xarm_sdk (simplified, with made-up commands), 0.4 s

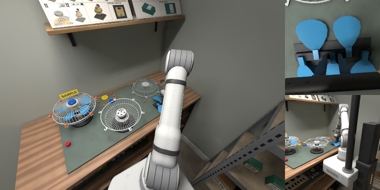R 495 -376 46, 5 1 -100, 10 -100 0, 26. Base. Camera -2 111 707, 66 -35 -67, -47 -88 0
arm.set_servo_cartesian([494.9, -375.9, 45.8, -179.8, -2.7, 5.6])
arm.set_gripper_position(203)
base.move(0.0, 0.0, 0.0)

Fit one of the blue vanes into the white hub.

arm.set_servo_cartesian([494.8, -376.4, 46.1, -179.8, -2.7, 5.1])
arm.set_gripper_position(2)
base.move(0.2, 0.0, 0.0)
